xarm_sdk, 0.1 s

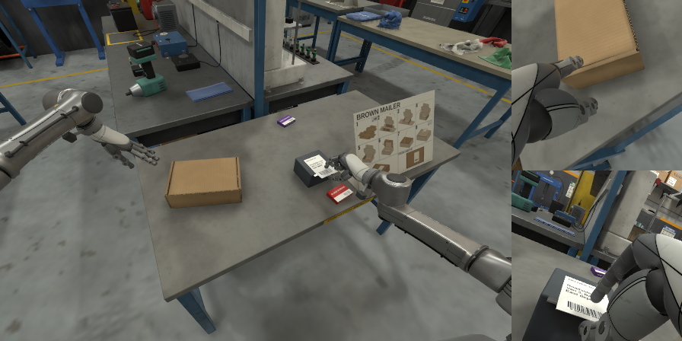R 674 -362 91, 48 34 -81, 83 14 55, 13, tips 15 30 134, 17 71 136, 7 47 80, -11 43 71. L 721 367 165, -12 33 -94, -29 89 35, 59, tips 26 -89 116, 37 -158 101, 6 -170 105, -25 -160 101. Base. Head -8 46. Camera 136 -12 702, 68 -9 -72, -14 -99 0
right.set_servo_cartesian([673.6, -362.0, 90.8, 146.0, -12.6, 107.8])
right.set_gripper_position(104)
right.move_thumb(15.1, 29.8, 134.3)
right.move_index(16.7, 70.5, 135.5)
right.move_middle(7.0, 46.9, 79.9)
right.move_ring(-10.7, 43.3, 71.5)
left.set_servo_cartesian([720.8, 367.1, 165.0, 159.7, -0.7, -162.0])
left.set_gripper_position(485)
left.move_thumb(26.4, -88.5, 115.8)
left.move_index(36.9, -157.8, 100.6)
left.move_middle(6.2, -169.8, 105.2)
left.move_ring(-24.8, -159.8, 100.8)
base.move(0.0, 0.0, 0.0)
head.move(-7.9, 46.0)

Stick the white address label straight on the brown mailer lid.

right.set_servo_cartesian([673.9, -362.3, 91.0, 146.0, -12.6, 107.8])
right.set_gripper_position(103)
right.move_thumb(15.1, 27.7, 134.3)
right.move_index(16.7, 65.5, 135.5)
right.move_middle(7.0, 47.0, 80.7)
right.move_ring(-10.7, 43.9, 71.3)
left.set_servo_cartesian([720.9, 367.1, 164.8, 159.7, -0.7, -162.0])
left.move_thumb(26.7, -88.5, 115.8)
left.move_index(37.0, -157.6, 100.5)
left.move_middle(6.2, -169.3, 105.9)
left.move_ring(-24.8, -159.3, 101.0)
